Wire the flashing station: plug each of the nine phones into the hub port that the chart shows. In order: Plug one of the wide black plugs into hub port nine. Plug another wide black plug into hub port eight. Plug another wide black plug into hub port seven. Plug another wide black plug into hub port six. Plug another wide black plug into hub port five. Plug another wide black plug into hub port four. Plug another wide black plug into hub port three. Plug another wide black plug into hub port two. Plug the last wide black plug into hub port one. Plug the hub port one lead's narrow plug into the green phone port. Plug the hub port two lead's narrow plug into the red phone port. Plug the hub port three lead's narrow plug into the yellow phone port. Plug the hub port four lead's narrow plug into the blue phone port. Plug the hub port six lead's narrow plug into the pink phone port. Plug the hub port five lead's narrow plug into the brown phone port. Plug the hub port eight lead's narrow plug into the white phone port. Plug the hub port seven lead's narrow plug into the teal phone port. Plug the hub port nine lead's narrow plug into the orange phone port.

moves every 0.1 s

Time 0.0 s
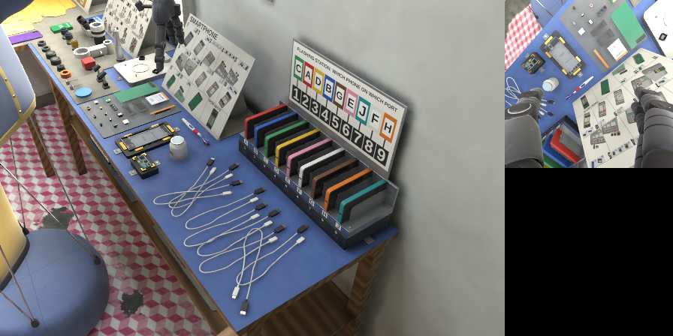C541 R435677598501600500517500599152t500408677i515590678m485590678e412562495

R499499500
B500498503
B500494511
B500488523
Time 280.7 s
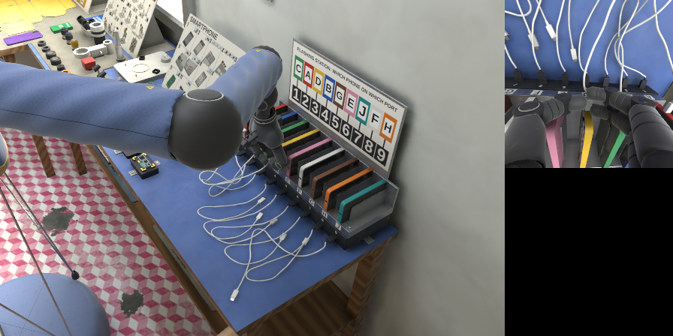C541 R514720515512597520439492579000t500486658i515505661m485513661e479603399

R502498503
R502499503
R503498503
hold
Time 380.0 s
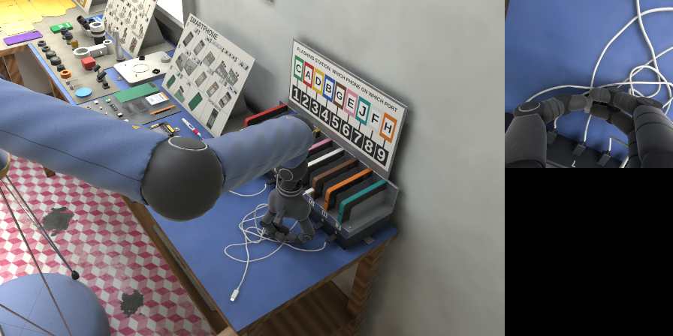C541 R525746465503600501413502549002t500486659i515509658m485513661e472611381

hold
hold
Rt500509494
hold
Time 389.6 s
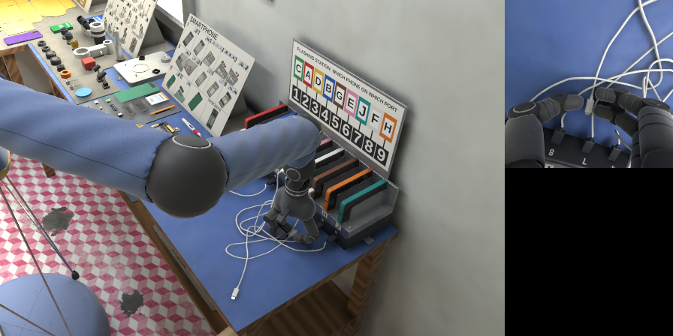C541 R528746467500600503418499557016t500480658i515519660m485519660e473612383

R500499498500504500500
R502499496500508500500e501500501
R503499495500509500500
R502498496500509500500t500499501
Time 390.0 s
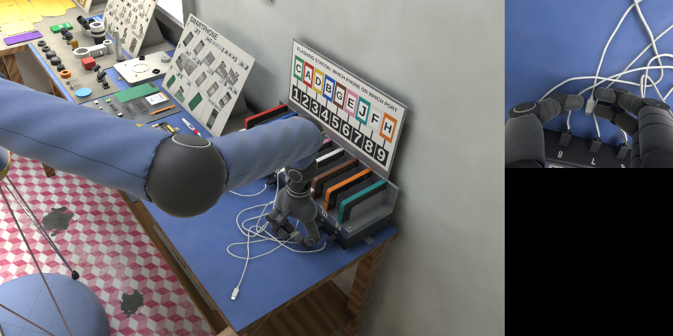C541 R529746465501600503424499565015t500481658i515519660m485519660e473612383

R501499496500509500500m500500501
R500499497500508500500
R498499500500503500500t500498501
R497498503500499500500
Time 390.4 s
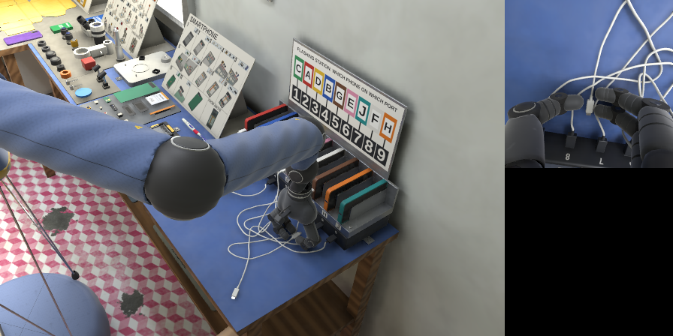C541 R529746465501600503429499571017t500480659i515519660m485520661e472612382

R496498504499497499500m500499499
R496498504m500499499
R497495503500498499500m500499499
R499492501500498500500
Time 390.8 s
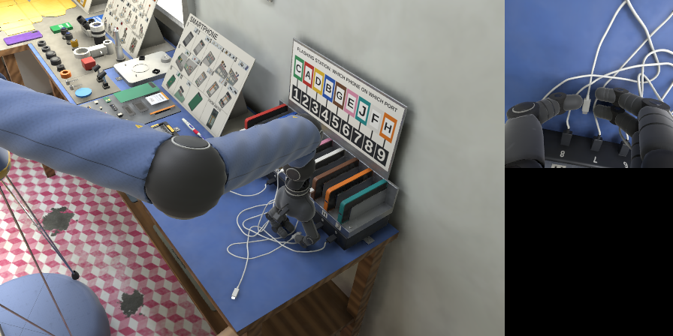C541 R528745466502600502427500569017t500479659i515519660m485519660e473612383

R499493500500498500500t500501500
hold
Rt500501499
hold
Rt500504500i500496500m500496500
R497498503t500502499i500498499m500498499
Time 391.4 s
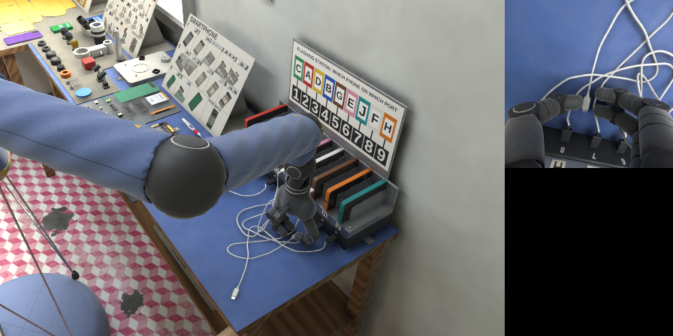C541 R529744466502600502426500567015t500480658i515518660m485518660e473612383

R495498506t500503500i500497500m500497500
R495496506t500502499i500498499m500498499
R497493503t500504498i500496499m500496499
R502493497500498500500t500500499i500499500m500499500
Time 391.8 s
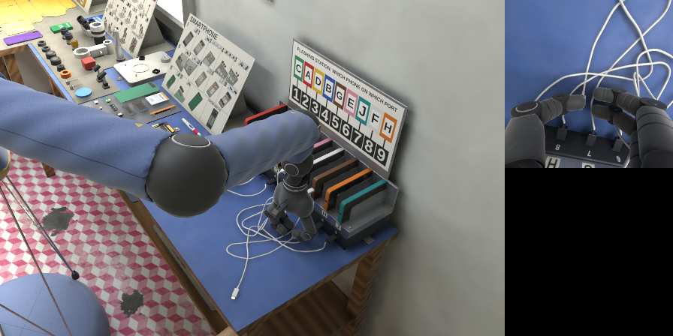C541 R527743468502600502426500567008t500484658i515515659m485515659e473611383

R505497492501497501500t500503499i500497499m500497499
R504502493t500499502i500501501m500501501
R502505496
R499505500m500502501
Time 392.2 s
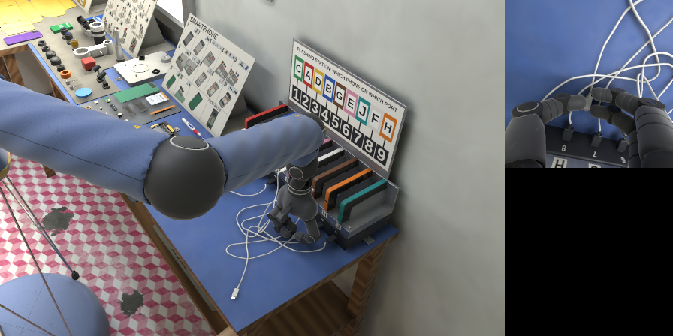C541 R529744465501600503424498565007t500484658i515514660m485514660e472612382

R498504501
R499502501
R499501500
Re502499503
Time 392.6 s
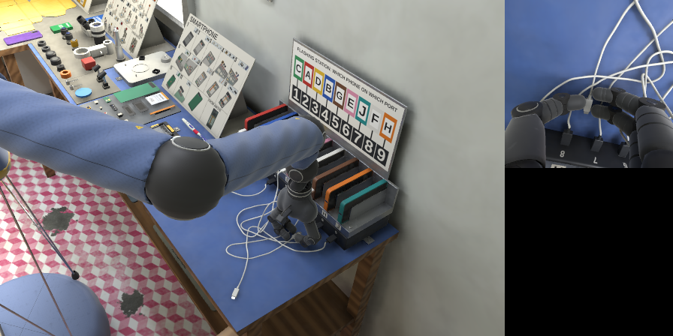C541 R529746466501600503424499565008t500484659i515514660m485515660e473613383

hold
hold
Rt500499500
Rt500504500i500496500m500496500
R499500500t500505500i500495500m500495500
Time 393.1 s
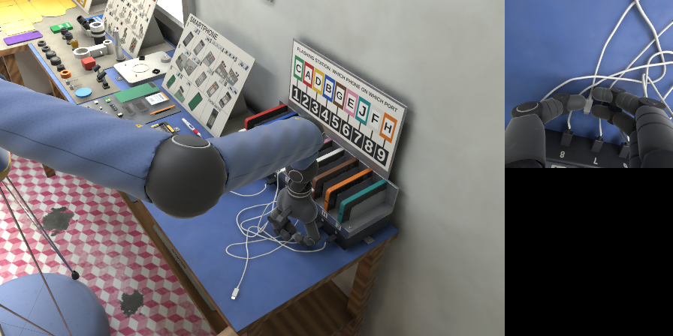C541 R529746465501600503424499565008t500484658i515514660m485515660e473612383

Ri500495500
Rt500499500i500495500m500500499
Ri500494499m500500499
Ri500494499
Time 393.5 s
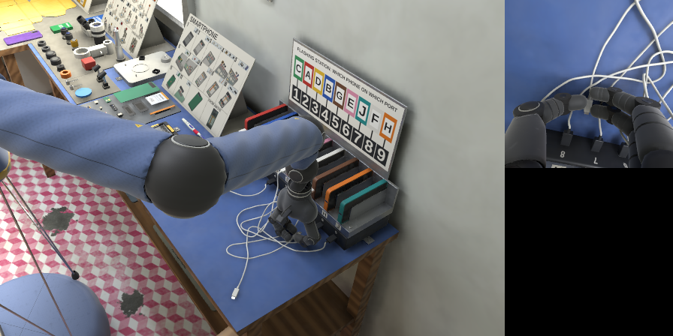C541 R529746465501600503424499565003t500486658i515509661m485513660e473612383

Ri500494499
Rt500501500i500498499m500499500
Rt500504499i500498498m500497499
Ri500498498
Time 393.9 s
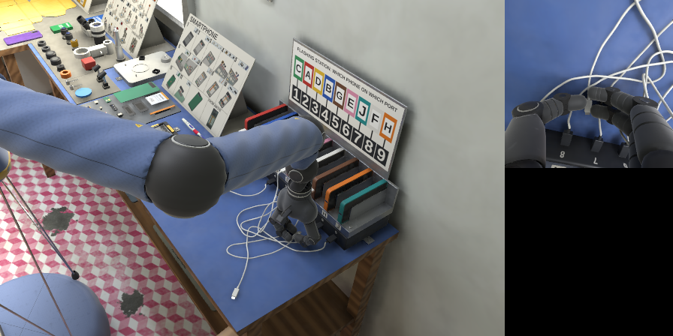C541 R529746466501600503424499565002t500485658i515507661m485513660e473612383

R498499500
R498498500
hold
Ri500497498
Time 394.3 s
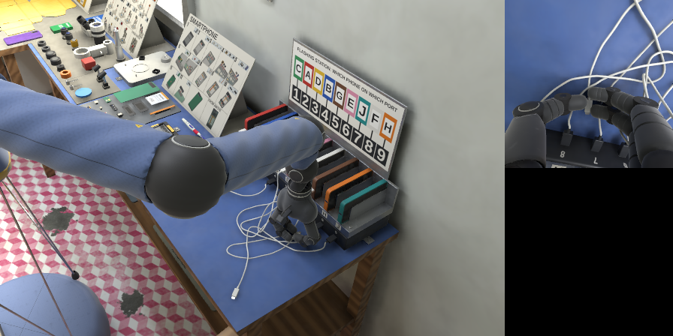C541 R529746465501600503424499565002t500486659i515508661m485513660e473612383

hold
hold
R499488498
R500479495500502500500
R502475491500505500500t500503498
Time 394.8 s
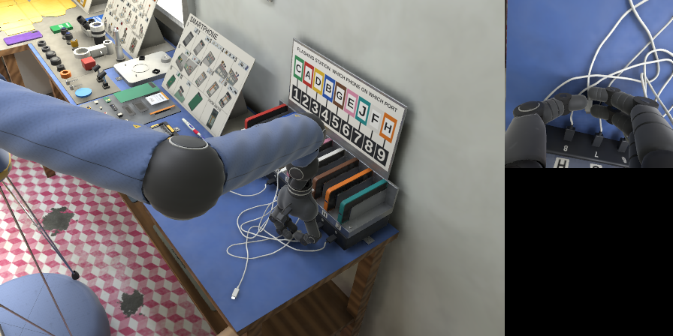C541 R530742464501600503425499566002t500486659i515508661m485513660e472611381

R504476488500507500500t500504498i500496498m500496498
R505477487500507500500
R505477486500507500500t500505498m500495498
R505478488500507500500t500505497i500495497
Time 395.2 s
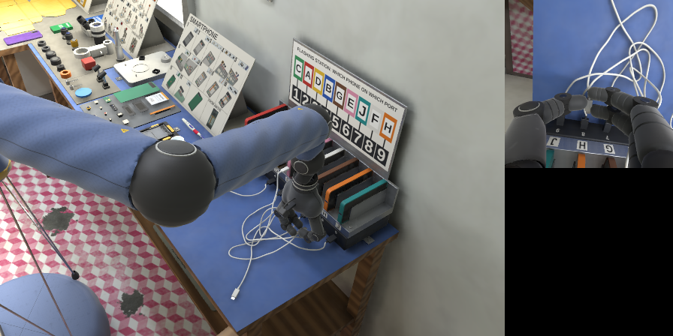C541 R532733459501600504432498573001t500486658i515507661m485514660e469609375

R504481489500506500500t500506497m500494497e497495496
R502488494i500494497e499494498
R500494498t500507496i500494496e501499502
Ri500493496m500493496e502502504
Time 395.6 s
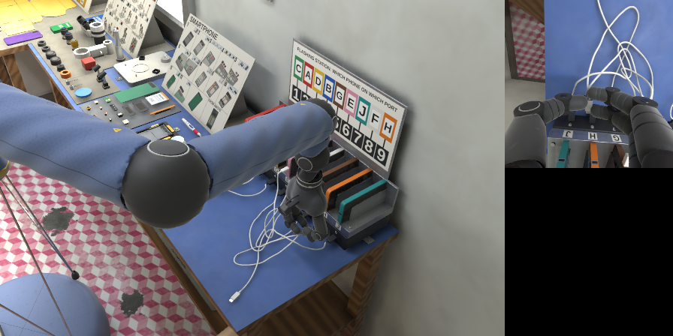C541 R533728456501600504436498577001t500487658i515507661m485514661e468607373

Rt500508496m500492496
Ri500493496
Rt500509495i500493496
Rm500491496
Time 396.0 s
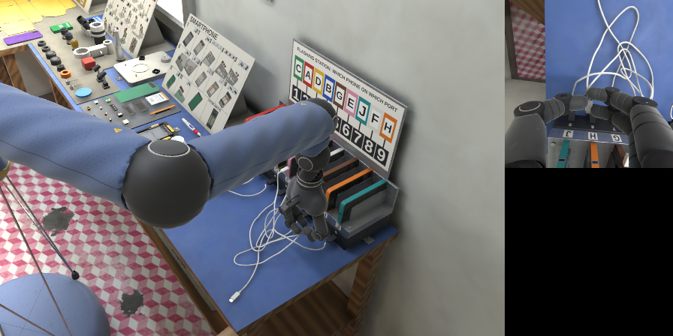C541 R533728456501600503436498577001t500487659i515507661m485514661e468607373

hold
Ri500492495
hold
hold
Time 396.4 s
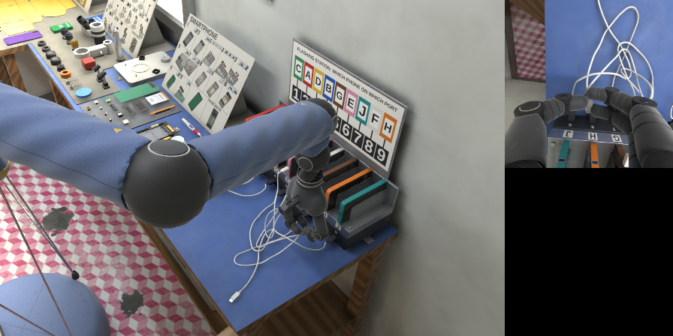C541 R533728456501600503436498577001t500487659i515506661m485514661e468607373

R506489498503503500500
R515479496507505501500
R522471494510507502500
R525471495511507501500
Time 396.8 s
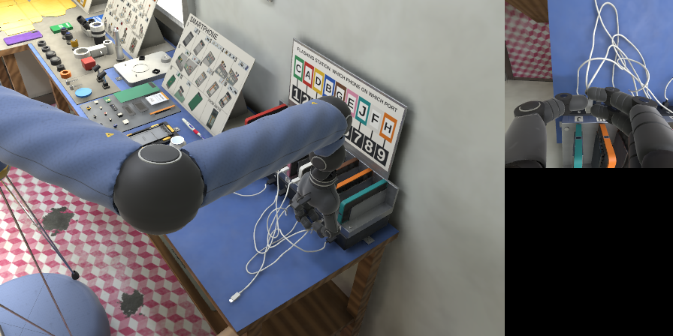C541 R541720455500599514442489581001t500487659i515506661m485514661e466606370

R523483501507505501500
R517497507
R509502508
R502500503500500499500
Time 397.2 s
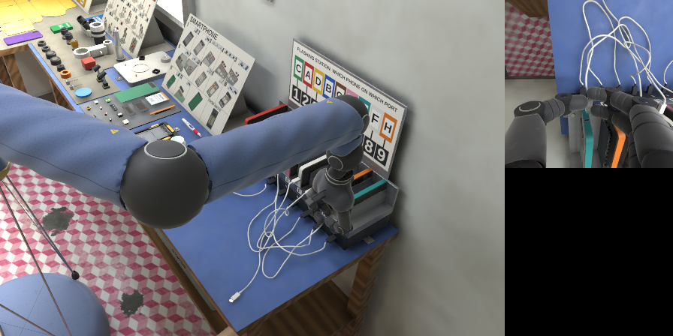C541 R547719457499598518445485582000t500487659i515506660m485514661e467606373

hold
hold
hold
hold
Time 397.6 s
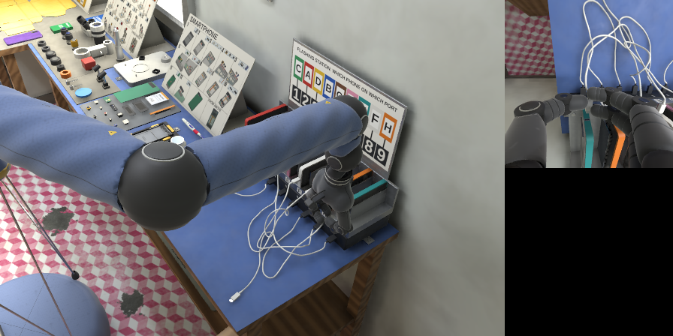C541 R547719456500598518445485582000t500487659i515506660m485514661e467606372

R503495500502500494500
R507493499503499489500
R506495499502500491500
R503499503t500509495m500489494
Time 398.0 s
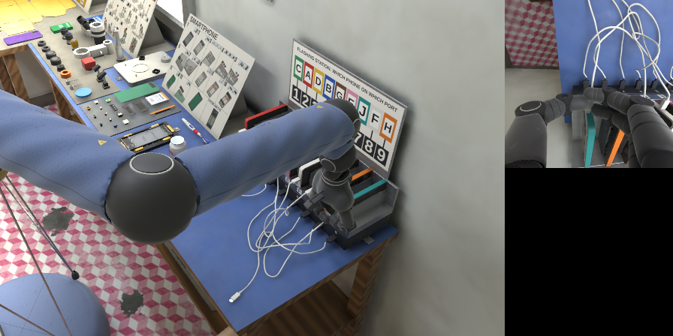C541 R550717457510597521443489581000t500489658i515501657m485515662e464607367

R501502504
R500500502
hold
hold
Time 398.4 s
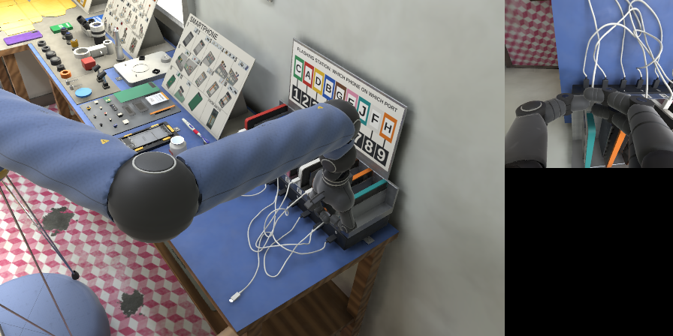C541 R550718457510597521443489582000t500489658i515501657m485515663e464607368

hold
hold
R499499500503498501500
R499500500505495502500
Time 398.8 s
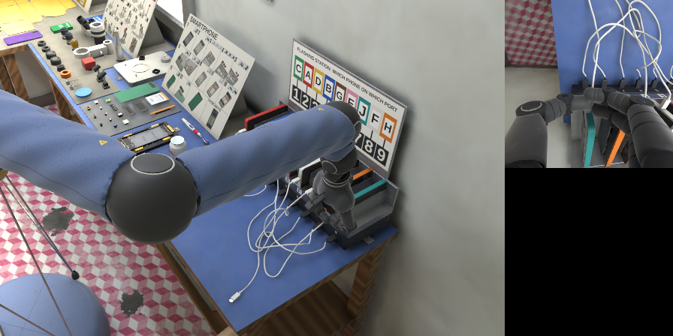C541 R550718457509597523442486580000t500489658i515501657m485515663e464607367

R500500499506495502500
R500500500506495502500
R499499500504497501500e500500502
hold
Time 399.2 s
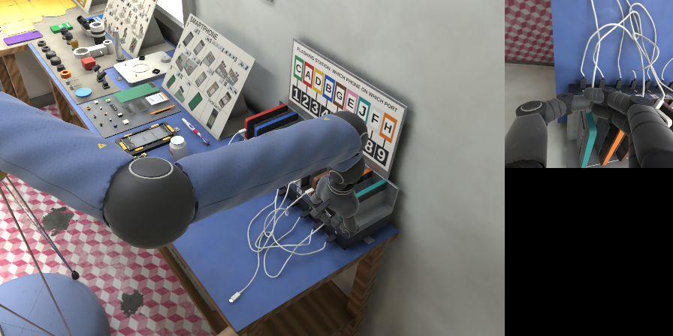C541 R551719457505595530438480576000t500489658i515501657m485515663e463608366

R498497501501500500500
hold
hold
hold
R499499501
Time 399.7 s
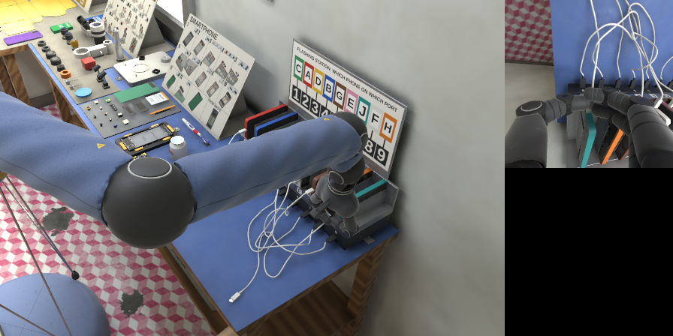C541 R551719457505595531438479575000t500489658i515501657m485515663e463608366

hold
R499499501t500507496i500496499m500487492
R500499501
R500499502
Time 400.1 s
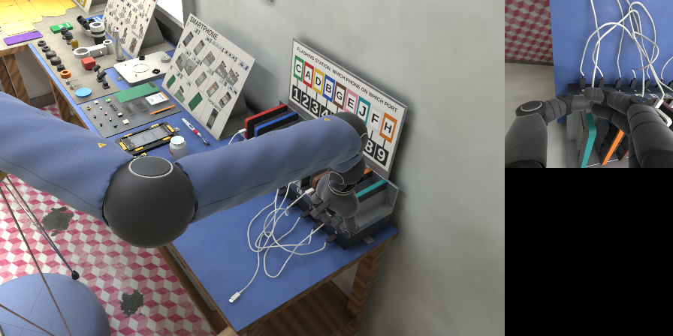C541 R551719458505595531438479575000t500489658i515501658m485515663e463608366

R499499502
R499499501
R499499501
R499499501
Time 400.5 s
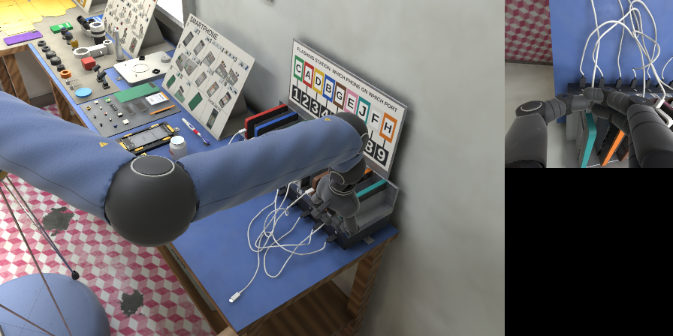C541 R551720458505595530438479575000t500489658i515501658m485515663e463608367

R500499501
R500499501
hold
R499498501
